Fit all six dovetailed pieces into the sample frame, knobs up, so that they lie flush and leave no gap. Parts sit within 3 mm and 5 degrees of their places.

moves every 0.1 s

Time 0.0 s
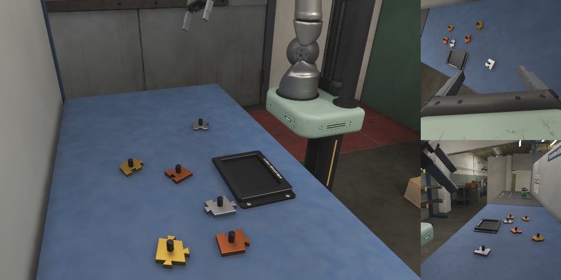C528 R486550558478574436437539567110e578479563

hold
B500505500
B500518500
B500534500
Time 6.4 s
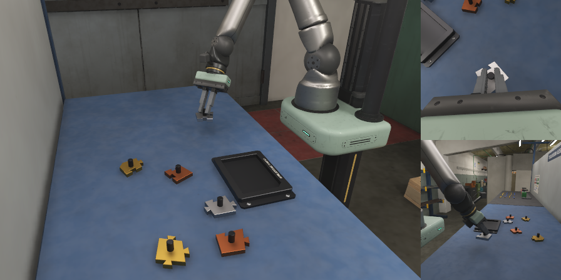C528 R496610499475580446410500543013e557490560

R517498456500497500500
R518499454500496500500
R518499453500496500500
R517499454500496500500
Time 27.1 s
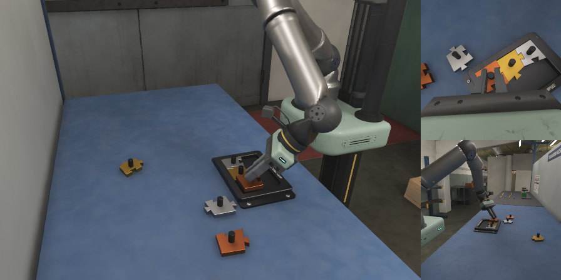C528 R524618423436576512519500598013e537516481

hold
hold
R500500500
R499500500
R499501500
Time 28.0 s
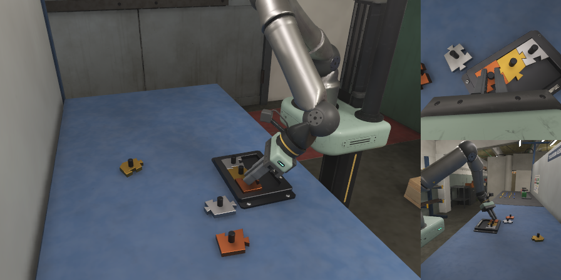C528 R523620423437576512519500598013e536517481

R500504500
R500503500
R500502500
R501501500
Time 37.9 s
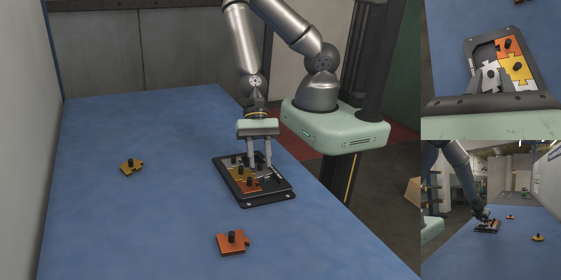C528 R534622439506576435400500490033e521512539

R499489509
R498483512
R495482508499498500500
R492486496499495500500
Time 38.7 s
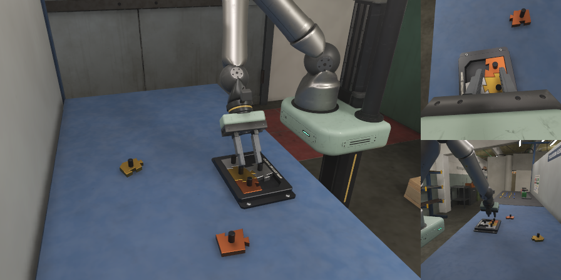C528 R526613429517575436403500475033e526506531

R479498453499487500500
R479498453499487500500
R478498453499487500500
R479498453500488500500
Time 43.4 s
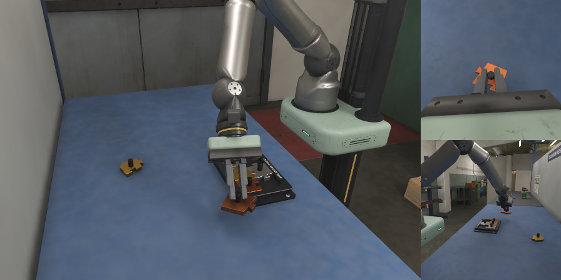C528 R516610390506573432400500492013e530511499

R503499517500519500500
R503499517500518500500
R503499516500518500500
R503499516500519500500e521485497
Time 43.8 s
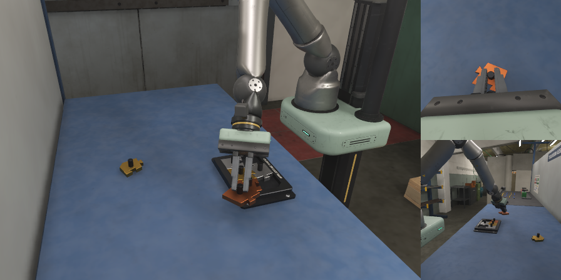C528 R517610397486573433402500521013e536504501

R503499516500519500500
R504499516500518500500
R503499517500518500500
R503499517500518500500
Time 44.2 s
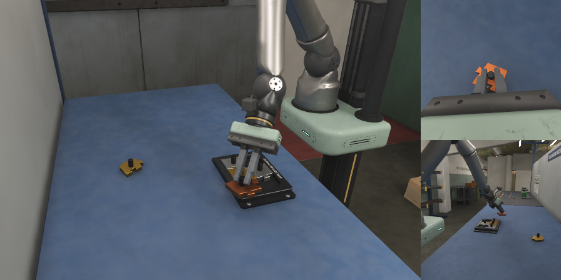C528 R518609405468573440412500547013e545498499

R503500517500518500500
R504499516500519500500
R504500517501519500500
R504499516500518500500
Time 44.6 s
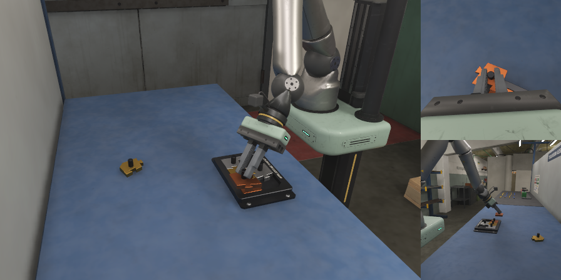C528 R519609412452573452429500571013e553495496

R504500517500518500500
R503499517500519500500
R504499516500518500500
R504499516500518500500
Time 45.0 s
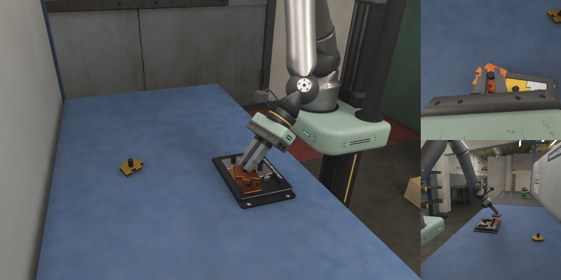C528 R521609420440573467452500587013e557494494

R504499517500519500500
R504499517500519500500
R504500516500518500500
R504500516500518500500
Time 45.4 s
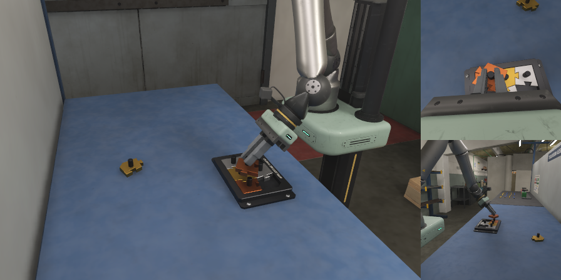C528 R522609428434573485478500598013e559495491

R504499517500519500500
R504499517500518500500
R504500516500518500500
R504500517500519500500
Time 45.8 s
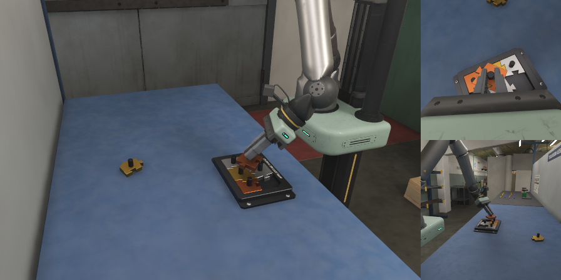C528 R524609434432573502503500600013e560496489

R505499517500519500500
R505499517500518500500
R504499517500518500500
R504499517500519500500
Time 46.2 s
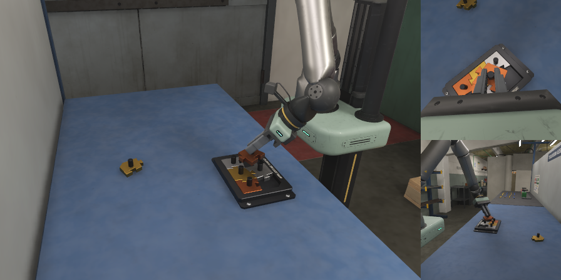C528 R526610443437574523535500594013e560497487

R504499517501519500500
R505500517501518500500
R504500516500517501500
R504501514500515501500
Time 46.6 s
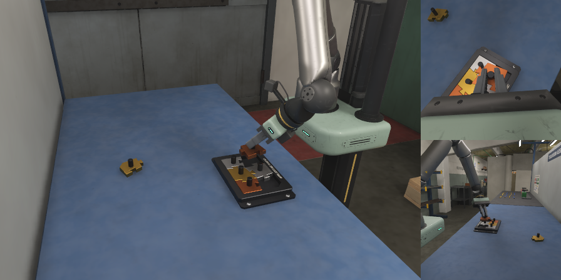C528 R528610450445573540559500581013e559498486

R503504511500513500500
R502508507500508500500
R501511504500504500500
R501513501
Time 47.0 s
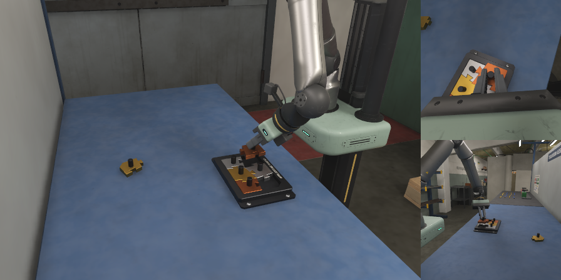C528 R529613454451573547570500572013e557500484

R500513500
R500510500
R500505500
hold
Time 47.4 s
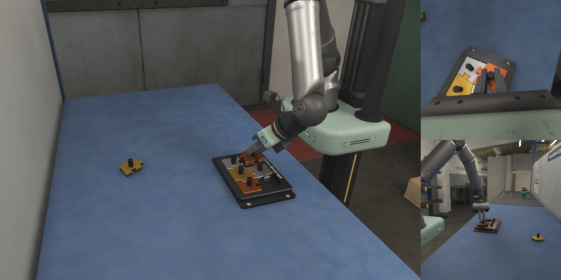C528 R528618454451574547570500572013e555503481

R501500500
hold
hold
R499500500
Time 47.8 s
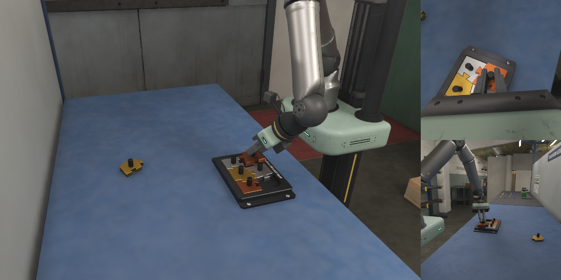C528 R529618454451574547570500572013e555503481

R498500500500499500500
R499501500
R500502500
R500503499
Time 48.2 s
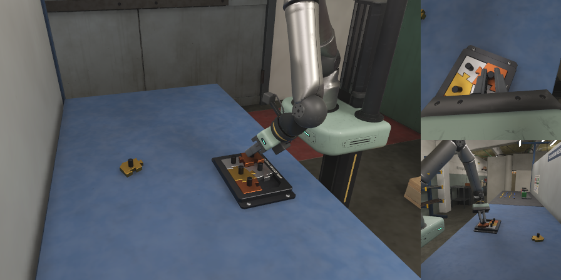C528 R528619454451574547569500572013e555503481

R500504499
R500505500
R500505500
R500504500
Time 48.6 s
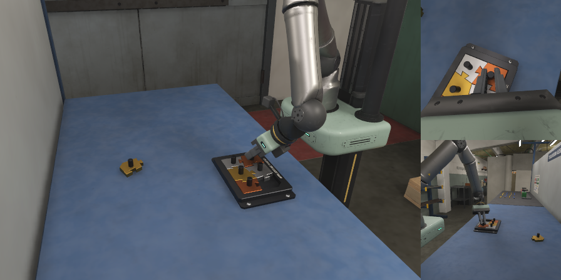C528 R528621454451574547569500572013e554505479

hold
R500500500
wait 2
R500501500500500500520
hold
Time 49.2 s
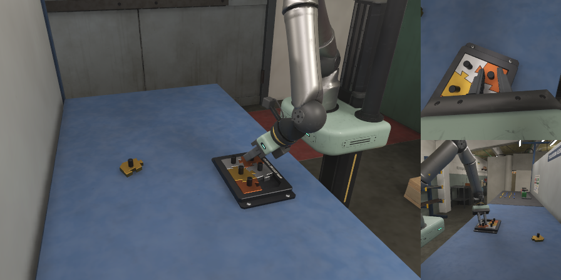C528 R528622454451573547569500572033e554505479

hold
hold
R502498499
R504495497
R506489493
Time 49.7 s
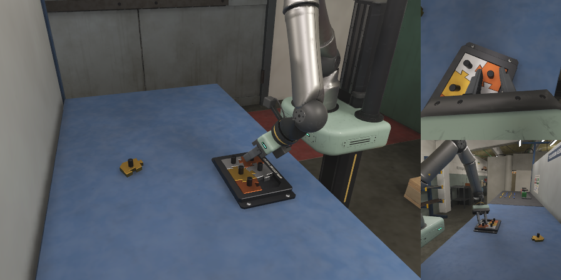C528 R529621453451574547569500572033e555505479

R509484489
R503483489500499500500
R491487490
R475492493500498500500
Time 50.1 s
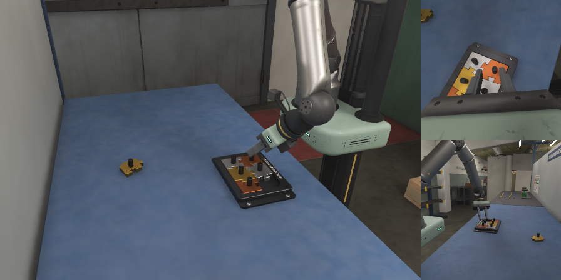C528 R529614449450574546568500573033e556502480

R461496495500496500500e485504506
R453498496500496500500
R449499496500496500500
R448498496500495500500
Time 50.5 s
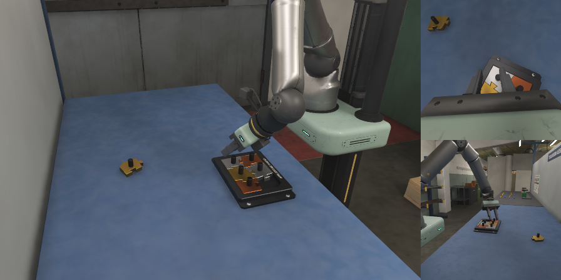C528 R510613447448574544564500577033e550505483

R448498496500495500500
R448499496500495501500
R449499495499495501500
R449498496499495500500
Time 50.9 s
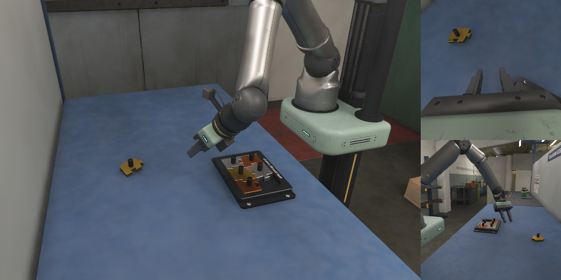C528 R487612445445574540558500581033e542509484

R448498495500495500500
R448500496500495500500
R449501496499495501500
R453503499499496501500
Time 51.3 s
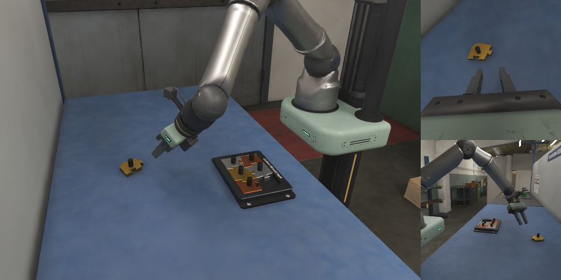C528 R467612443443574536553499585033e534516485

R461506500500497500500
R472507501500498500500
R484506501
R494503501
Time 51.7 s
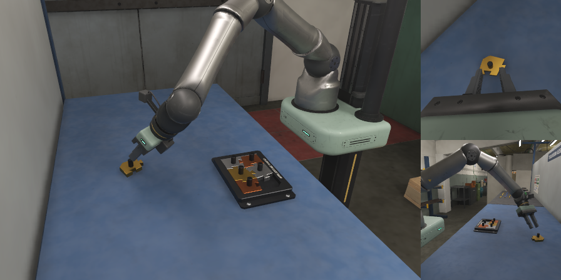C528 R451615443442574534550500586033e528522485

R498501500
hold
hold
R501500500500499500500
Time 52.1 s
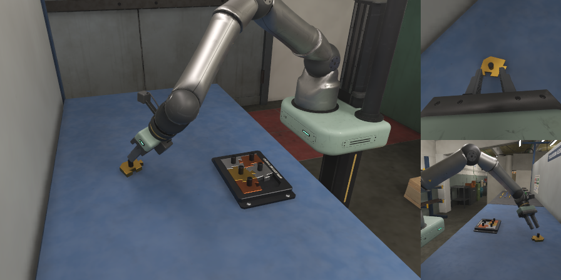C528 R451615443442574534550500587033e528522485

hold
hold
R497504501
R494508503
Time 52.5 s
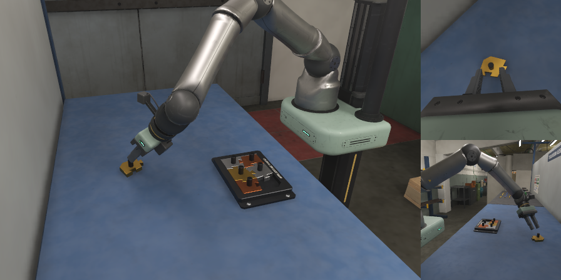C528 R450616443442574534549500587033e528523486

R491511506
R490513507
R490513506
R491511504
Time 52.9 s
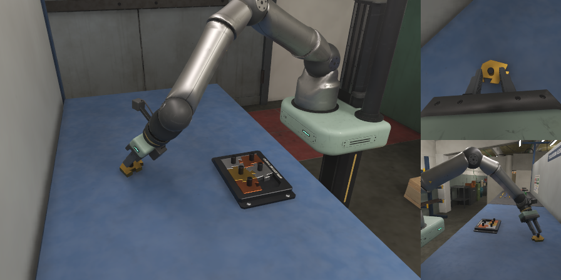C528 R446621446442574534550500587033e525526486

R494508503
R496505502
hold
R500500501
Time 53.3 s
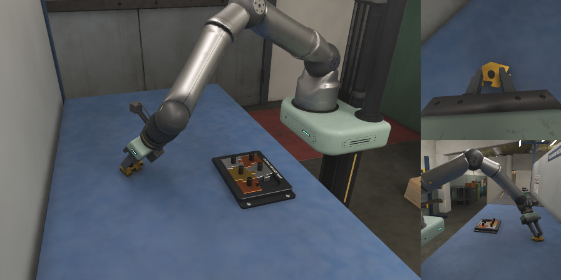C528 R444623447442574534550500587033e524528486

R501500500500500500467
R500500500
hold
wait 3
R500496500
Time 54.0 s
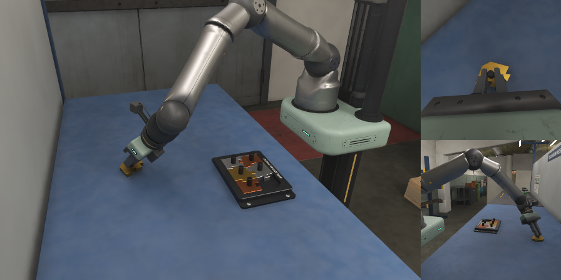C528 R444623447442574534550500587013e524528486

R500490500
R500480500
R502473499500499500500
R506473498500495501500
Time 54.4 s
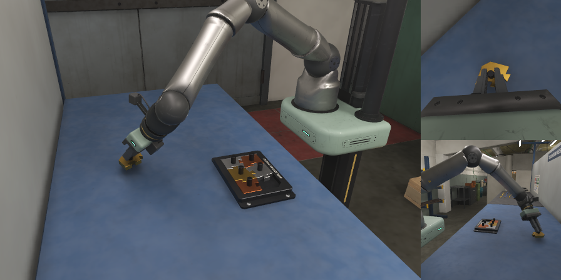C528 R445616447442574533549500587013e525524488

R510477498500491501500
R514486497500488500500
R518494495500485500500
R521498495500482500500
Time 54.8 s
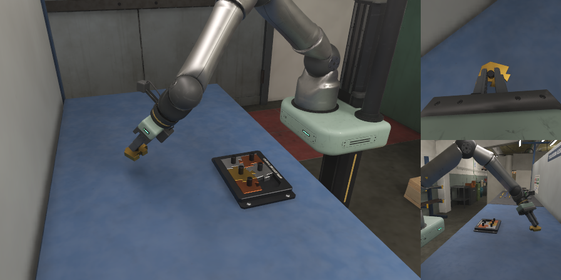C528 R451610445436574522532500595013e531514492

R522498495500481500500e511481514
R521499495501482500500
R521500494501482500500
R522499494500481500500
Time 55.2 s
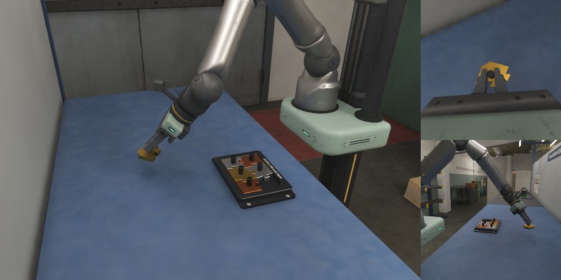C528 R460610443432574503504500600013e536506498

R522499495500481500500
R522499495500482500500
R522499494500482499500
R522499495500481500500
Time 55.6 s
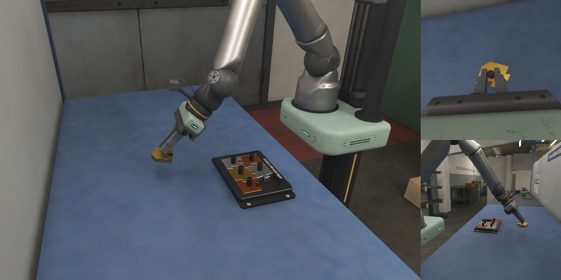C528 R470609440435574484476500597013e541500502

R522500495500481500500
R522500495500482500500
R521499495500482500500
R522499495500481500500
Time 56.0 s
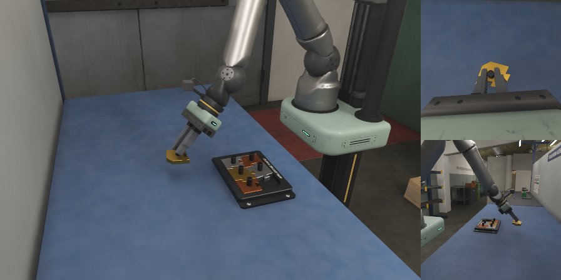C528 R480610438442574466449500586013e543497508

R522499495500481500500
R522499495500482500500
R522499495500482500500
R522499495499481500500
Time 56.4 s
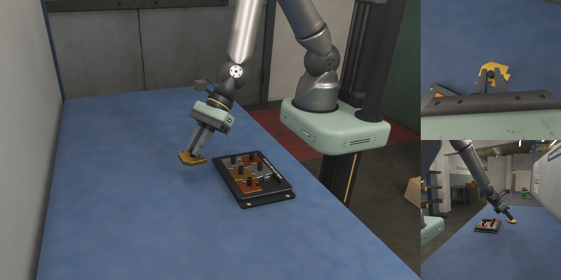C528 R490610436454574451427499568013e541496516

R522499495499481500500
R521499495500481500500
R522500495500481500500
R522499495499482500500
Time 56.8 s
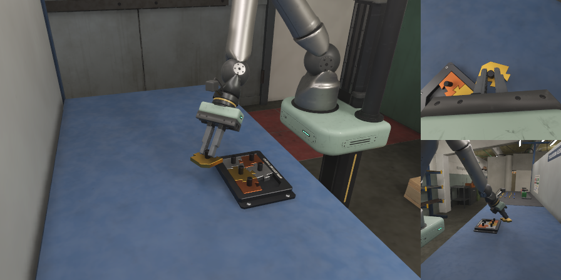C528 R499610434470574440410499544013e536498526

R522499495499482500500
R523499495500481500500
R523500496500481500500
R522500496500481500500
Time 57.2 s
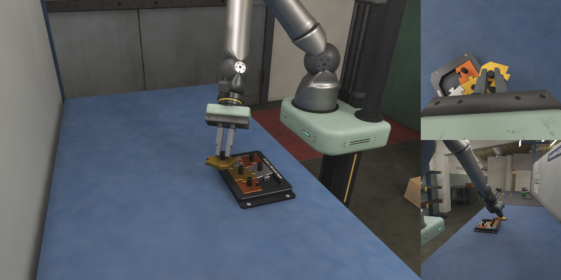C528 R508609432486574434402499520013e531502533

R522499495500481500500
R523499495499481499500
R522499496499482499500
R522500496500482500500
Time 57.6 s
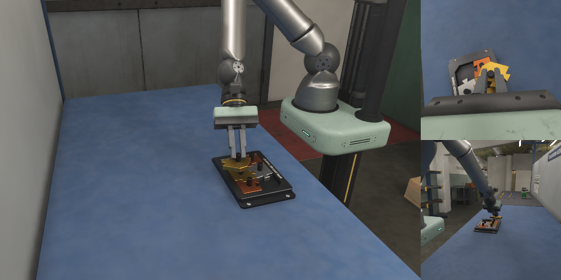C528 R518610430506574433400500492013e526507537

R523499496500481500500
R522499496500481500500
R522499496500482500500
R523499495500482500500
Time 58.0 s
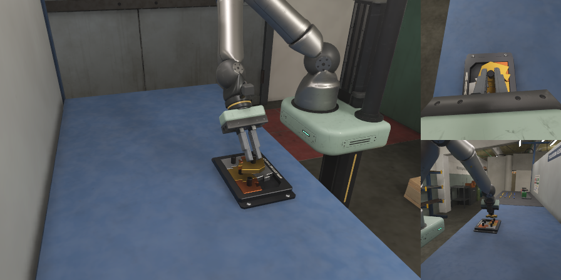C528 R529609428527574438408500460013e522511535

R522500497500482500500e488514496
R519502497499485499500e488515496
R515504498499488499500e491512494
R510508499500492500500
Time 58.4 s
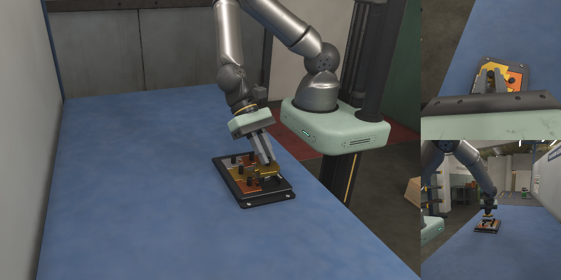C528 R538611427541574446420500440013e518516533

R504511499500496500500
R501513499
R500513500
R500509501
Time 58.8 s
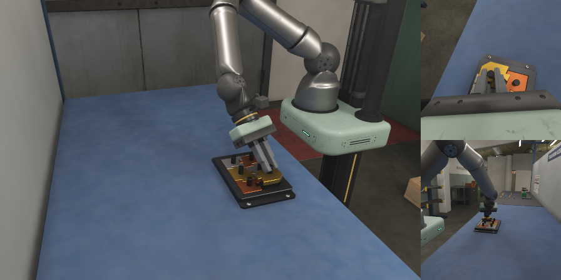C528 R539616426543574448422501437013e515520530

R500505501
R500502500
hold
hold
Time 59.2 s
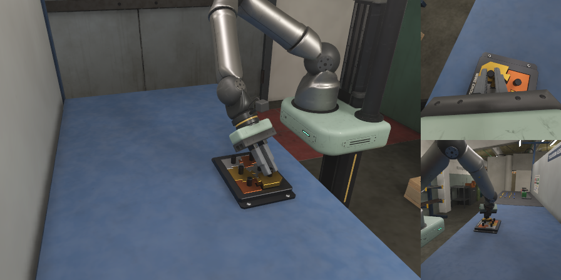C528 R539618426543574448422500437013e514521530

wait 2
R499500502499499500500
R498501503
R499502502500499500500
R500502500
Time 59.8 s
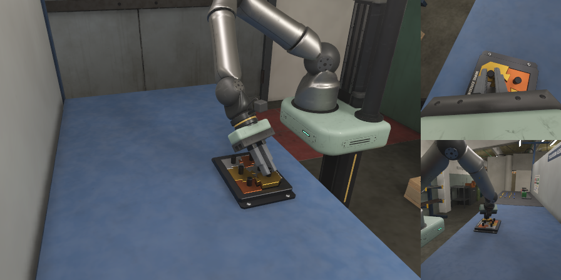C528 R539619427543574448423500436013e514522530

R500503500
R500505500
R500506500
R500505500
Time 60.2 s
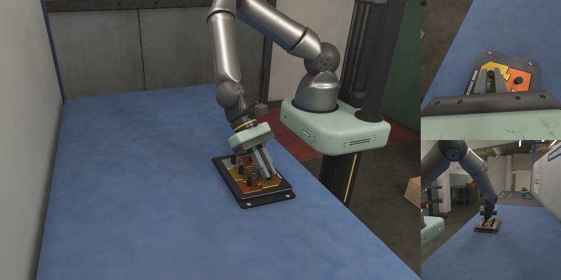C528 R539621427543574448423500436013e513523529

R500503500
R500502500
hold
hold
R500502500500500500520
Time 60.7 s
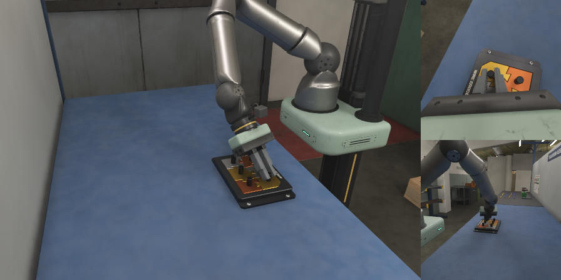C528 R539622427543574448423500436013e513523529

hold
R500501500
hold
R499498502
